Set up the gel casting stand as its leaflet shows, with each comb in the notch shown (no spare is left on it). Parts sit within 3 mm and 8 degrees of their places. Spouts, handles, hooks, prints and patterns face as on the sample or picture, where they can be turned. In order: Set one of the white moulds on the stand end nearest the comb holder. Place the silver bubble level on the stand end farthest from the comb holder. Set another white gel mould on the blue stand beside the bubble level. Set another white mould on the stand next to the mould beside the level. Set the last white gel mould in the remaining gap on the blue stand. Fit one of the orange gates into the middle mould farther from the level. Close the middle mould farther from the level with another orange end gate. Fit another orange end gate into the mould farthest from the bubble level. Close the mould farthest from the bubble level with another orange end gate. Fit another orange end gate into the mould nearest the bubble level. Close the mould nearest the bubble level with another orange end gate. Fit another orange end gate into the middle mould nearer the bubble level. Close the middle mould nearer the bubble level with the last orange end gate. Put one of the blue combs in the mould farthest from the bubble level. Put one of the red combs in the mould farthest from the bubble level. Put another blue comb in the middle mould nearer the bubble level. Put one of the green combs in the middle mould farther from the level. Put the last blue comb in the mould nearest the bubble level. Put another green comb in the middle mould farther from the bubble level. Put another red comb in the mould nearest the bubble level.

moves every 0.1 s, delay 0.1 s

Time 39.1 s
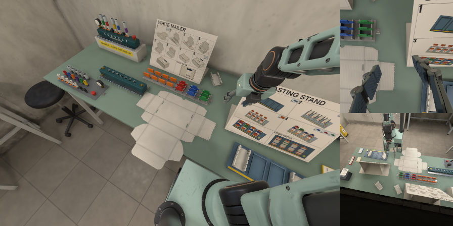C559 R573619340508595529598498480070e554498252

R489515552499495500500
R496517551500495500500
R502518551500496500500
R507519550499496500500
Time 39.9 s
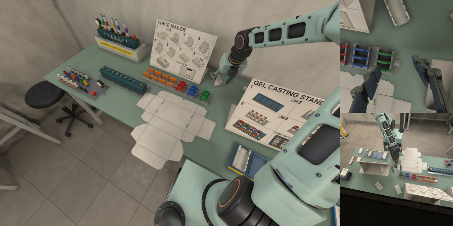C559 R572635384502597525600499493070e581522292

R517522548500495500500
R518522547500495500500
R517523547500495500500
R516525547501495500500
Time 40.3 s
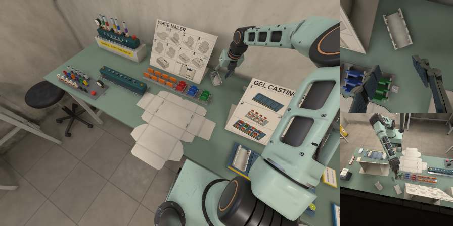C559 R579644404500597523600500500070e585542308

R515526543501496500500
R512523530501497500500
R507519517
R504509508
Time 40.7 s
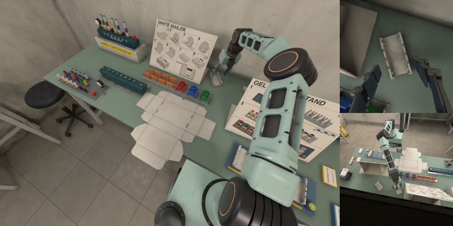C559 R584656421498598521600501506070e581566321

R502502503
hold
hold
R501499500500500500500
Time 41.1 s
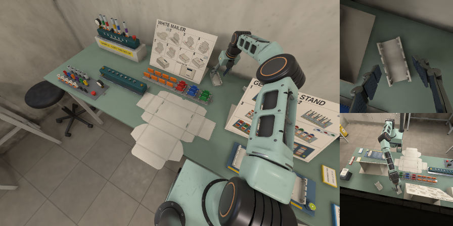C559 R585658423498597522600500506070e580569323

hold
R498503500
R495510499500499500500
R496515499
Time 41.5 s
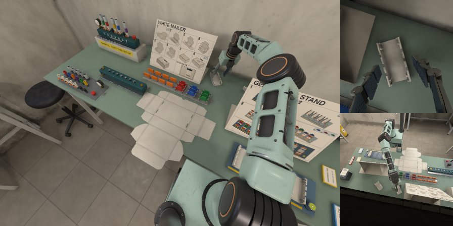C559 R585659423498597522600500506070e580570323

R498517500500499500500
R499514500
R500507500
R500502500
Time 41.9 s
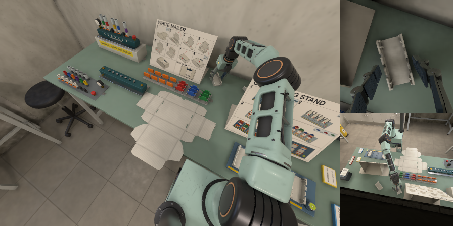C559 R584665423498598522600500507070e580573323

hold
R500501500500500500478
R500500500
hold
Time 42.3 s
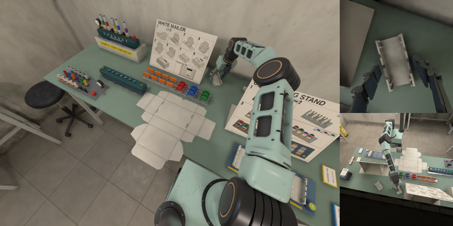C559 R584666423498597522600500507064e580573323

hold
hold
hold
R500500500500500500491
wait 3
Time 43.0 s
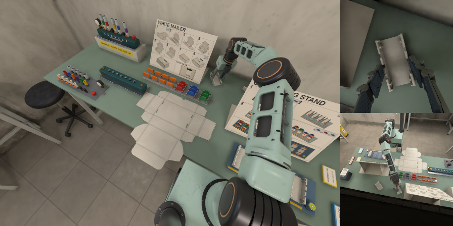C559 R584666423498597522600500507055e580573323

hold
hold
R500487498
R499473494500501500500e507478492
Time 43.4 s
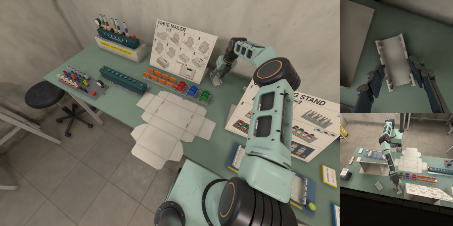C559 R584664422498597522600500507055e580571322

R496463481500503500500e513459483
R493461468500504500500
R491464458499505500500
R489469454499505501500
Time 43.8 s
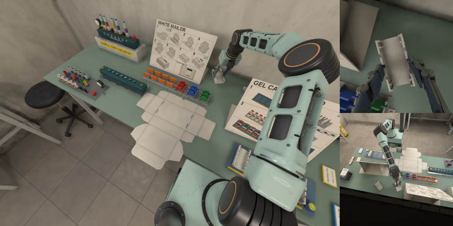C559 R581648411500597523600499502055e585549313

R489474452499505501500
R489475450499505501500
R489477450498505501500e496460464
R488478450498505501500e493463463
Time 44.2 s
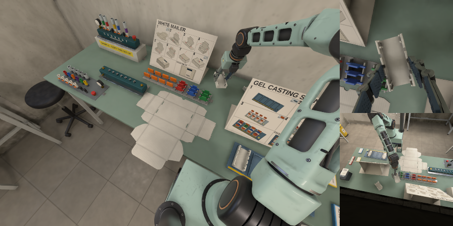C559 R576637389502597523600500494055e584528296

R488479450499505501500e489464462
R489479450499505500500e486465461
R490480449499505500500
R492481448499505501500
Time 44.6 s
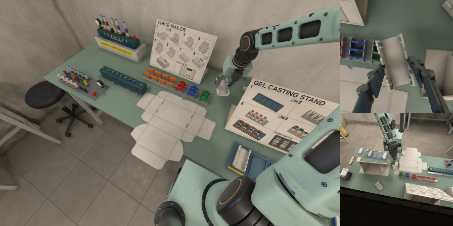C559 R571629367504597523599499487055e577512278

R496482448499505501500
R500482447499505501500
R506484447499505501500
R512487448499505501500
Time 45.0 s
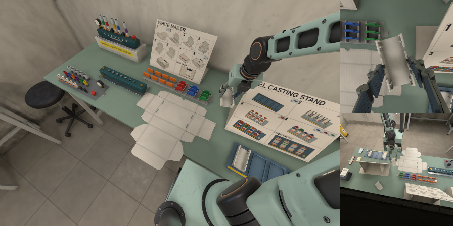C559 R570622346505597523598500480055e568503263

R521492453499505501500
R530496456499505500500
R538502464499505500500
R544507469499505500500
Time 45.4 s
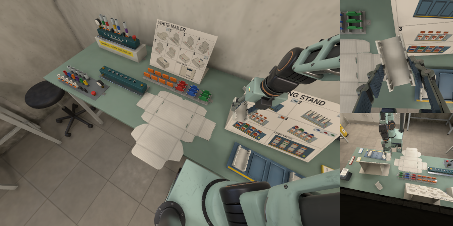C559 R584620325506597522596500472055e547497249

R546511470499505500500
R543514468500505500500
R538516465500505499500
R536518462499506499500
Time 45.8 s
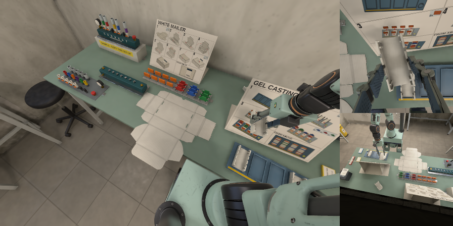C559 R602627310507597521594501465055e555498248

R530520460499506499500
R526523457499505499500
R523524455500505499500
R520525455500505500500
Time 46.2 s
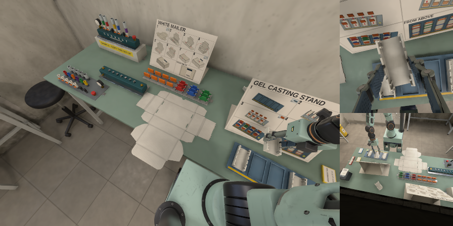C559 R614637292509597520591500458055e565500244

R517525455499505500500e526508482
R515527455499505499500
R514529457499505499500
R513530461499505500500
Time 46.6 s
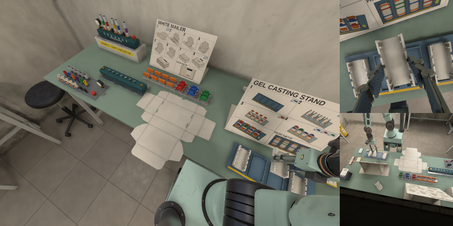C559 R621647274510597520588501452055e574503237

R510529471
R506524484499502500500
R502513494
hold
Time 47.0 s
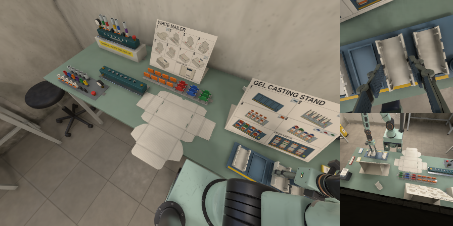C559 R624658264511598519585501448055e587509231

hold
hold
R499505501
R498509501
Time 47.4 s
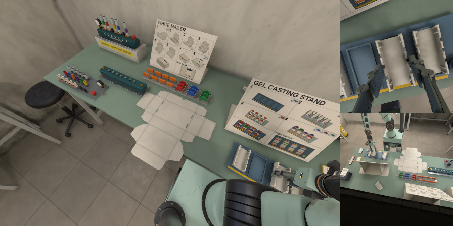C559 R624659263511598518585500448055e588510232

R499509501
R500507500
R500507500
R500506500
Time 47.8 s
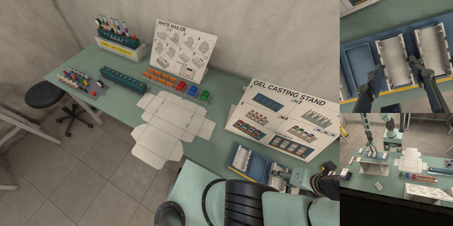C559 R624663264511598519585500448055e592512232

R500503500
hold
R500502500500500500500
hold
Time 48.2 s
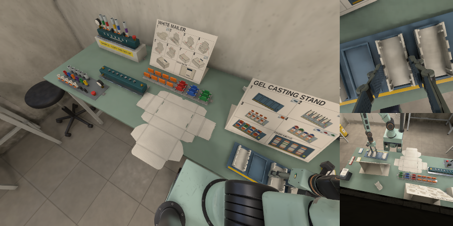C559 R624664264512598518585500448055e594513233

hold
R500500500500500500500
hold
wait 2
R501500500500500500510
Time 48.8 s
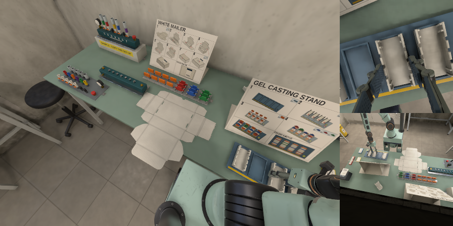C559 R624664264512598518585499448055e593512233

R500500500500500500509
R500500500
hold
hold
R500492500
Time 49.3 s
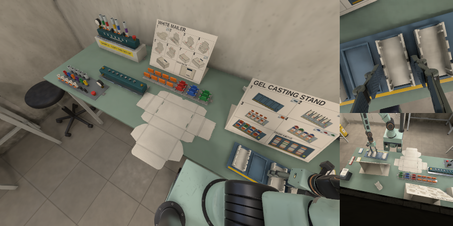C559 R624664264512598518585499448065e593512233

R500481501500500501505
R501469508500499501500
R504460516500496500500
R506457525500494500500
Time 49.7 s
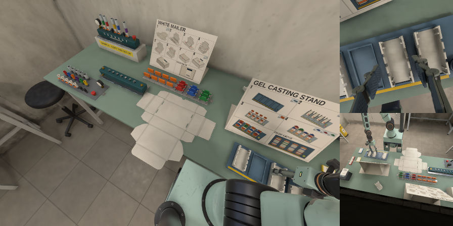C559 R624656265511598518586500448069e585508233

R508458531500493500500
R509459535500492500500
R509460537501492500500
R509461539501493501500
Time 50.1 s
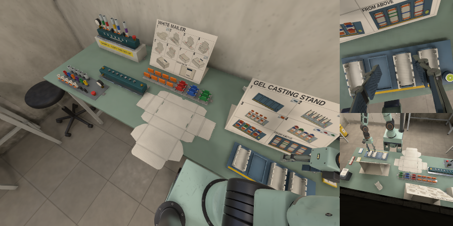C559 R627637277510598518590499457069e571501237

R510462540500492501500
R510463539500492500500
R510463539500492500500
R509464541500493500500
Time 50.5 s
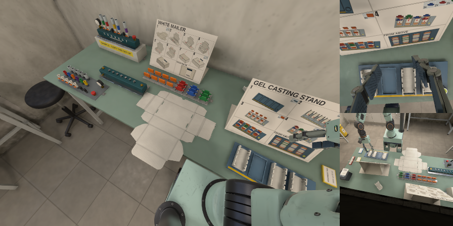C559 R631620294507598519595499468069e567500241

R510466541501493500500
R510467543501492500500
R510470543500492500500
R510472545500493500500e530512510
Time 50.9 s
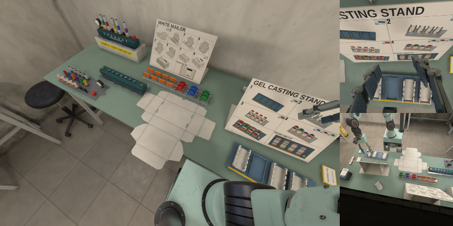C559 R635604312505598519598499479069e572502244

R511474548500493500500
R511480549500492500500
R510487552500492500500
R510497553500493500500
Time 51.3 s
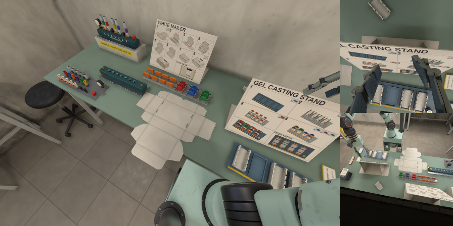C559 R639593332502598519599500490069e585508251

R508508552500493500500
R505519550501492499500
R503529545501493499500
R501536539501493499500
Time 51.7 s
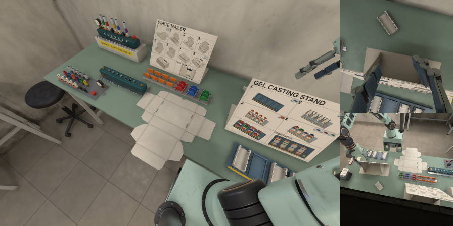C559 R643597357499598518600500503069e600524271

R499540536501492499500
R497544532500492499500
R496546529500493499500
R496547526501493500500
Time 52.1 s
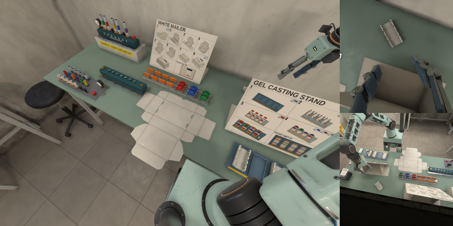C559 R643613371498598517599500513069e604534282

R495548525501492500500
R495549524500493499500e507535522
R495549524500493499500
R495548523501493500500
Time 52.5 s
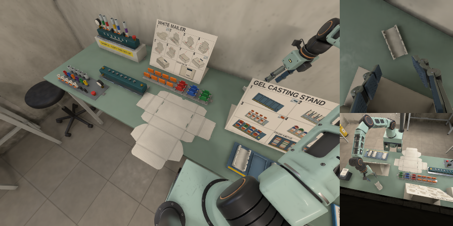C559 R641634382496599516597500523069e607549293

R495547521501493500500
R497541516500494499500
R498532509500497499500
R499517504
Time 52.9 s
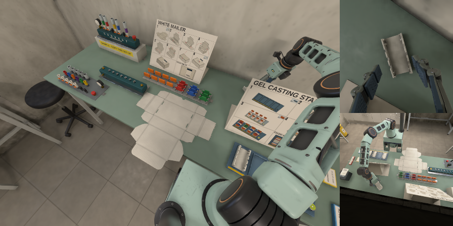C559 R639656391494599515594501534070e606568303

R500506501
hold
hold
hold
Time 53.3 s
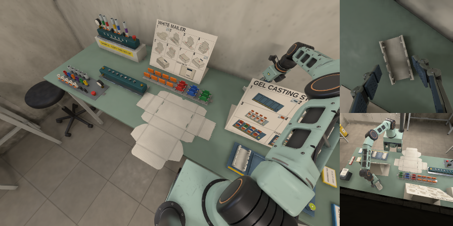C559 R639659392494599516594500534069e607569304

R501505501500499500500
R501512501
R500517501
R500517500
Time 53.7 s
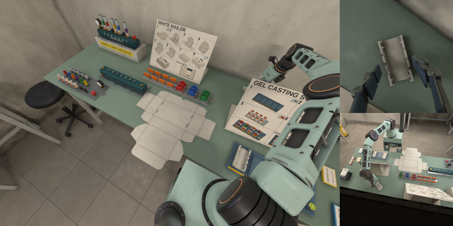C559 R639661392494599516594500535069e606571304

R500511500
R500505500
hold
R500500500500500500479
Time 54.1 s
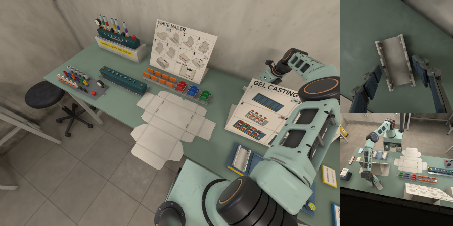C559 R639666392494599516594500535070e606574305

hold
hold
hold
hold
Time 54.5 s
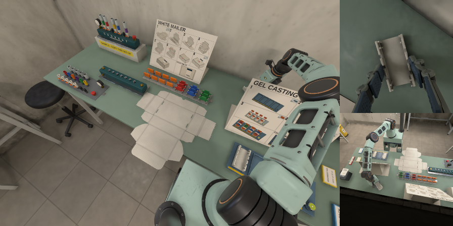C559 R639666392494599516594500535055e606574305

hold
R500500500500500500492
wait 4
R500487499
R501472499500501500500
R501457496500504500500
